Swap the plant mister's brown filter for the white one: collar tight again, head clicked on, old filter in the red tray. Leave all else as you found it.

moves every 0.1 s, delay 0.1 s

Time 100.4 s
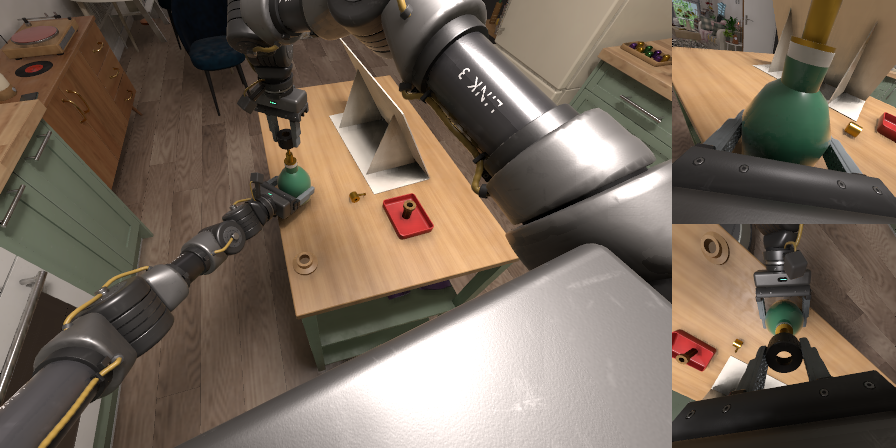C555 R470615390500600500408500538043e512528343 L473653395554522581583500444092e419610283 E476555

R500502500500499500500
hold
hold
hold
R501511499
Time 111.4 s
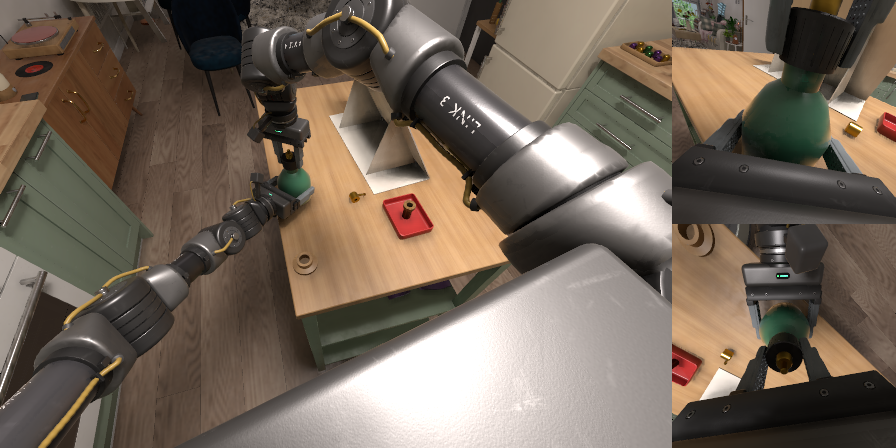C555 R470632390501600500407501538043e511539345 L473653395554522581583500444092e419610283 E476555

R499500500501522501500
R499500500501544501500
R499501501500556501500
R500501501500557501500
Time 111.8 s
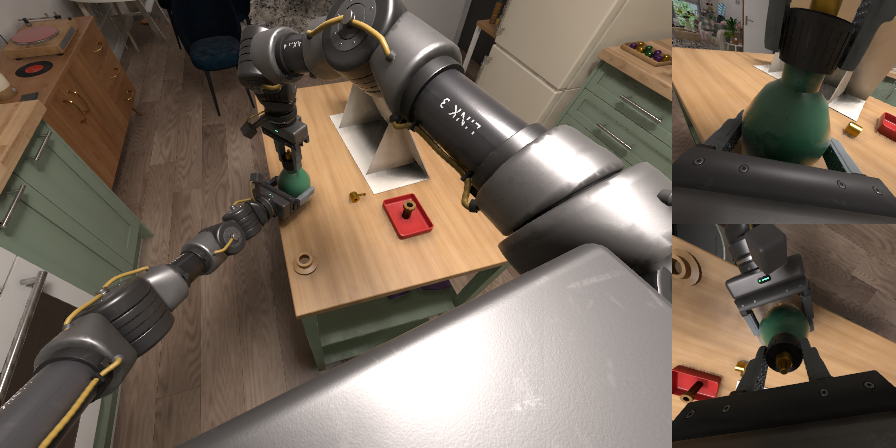C555 R470632390501600500436501577043e511542345 L473653395554522581583500444092e419610283 E476555

R500501500501556501500e500518501
R500501500501556500500e497516500 Le500500500
R500501500500557500500
R500501500500557500500e498507500
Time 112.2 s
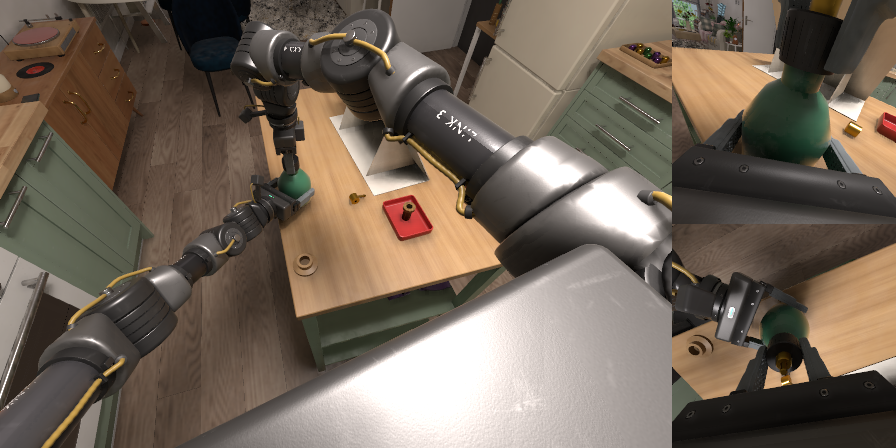C555 R470632390500600499510501600043e509548345 L473653395554522581583500444092e419610283 E476555

R500501500501557500500e502503500
R500501500501556500500e502500501 Le500500500
R500501500500556500500e500500500
R500501500500557500500e501500500
